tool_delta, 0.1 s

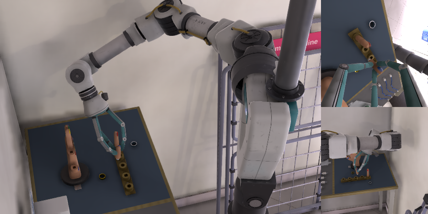R -146 1274 1166, 41 82 -40, 58 -57 -58, 13, tips 0 -11 199, 12 6 199, -13 7 199. Base. Camera 1357, 0 68 73, 100 0 0

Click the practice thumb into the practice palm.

R502508517485499500487t500502499i487497496m512498496 B500500500
